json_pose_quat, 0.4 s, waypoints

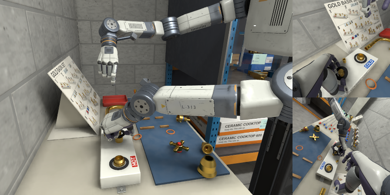R 653 -151 211, 0 -1 -100, 8 100 -1, 40, tips 15 9 117, 15 85 117, 6 43 75, -10 40 66, -22 39 60. L 648 14 67, -12 -38 -92, -95 33 -1, 25, tips 16 -19 107, 16 -75 108, 6 -44 70, -10 -40 62, -21 -40 57. Base. Camera 680 586 416, -20 -92 -35, -98 21 2
{"right": {"position": [0.653, -0.151, 0.211], "rotation": [0.001, -0.038, -0.999, 0.003], "gripper": 0.040, "thumb": [0.015, 0.009, 0.117], "index": [0.015, 0.085, 0.117], "middle": [0.006, 0.043, 0.075], "ring": [-0.010, 0.040, 0.066], "little": [-0.022, 0.039, 0.060]}, "left": {"position": [0.648, 0.014, 0.067], "rotation": [0.165, 0.568, -0.797, 0.123], "gripper": 0.025, "thumb": [0.016, -0.019, 0.107], "index": [0.016, -0.075, 0.108], "middle": [0.006, -0.044, 0.070], "ring": [-0.010, -0.040, 0.062], "little": [-0.021, -0.040, 0.057]}, "base": [0.000, 0.000, 0.000]}

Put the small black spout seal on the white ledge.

{"right": {"position": [0.653, -0.151, 0.212], "index": [0.015, 0.084, 0.117], "ring": [-0.010, 0.040, 0.065], "little": [-0.021, 0.039, 0.059]}, "left": {"position": [0.648, 0.013, 0.054], "gripper": 0.023, "thumb": [0.016, -0.020, 0.106], "index": [0.017, -0.073, 0.107]}}
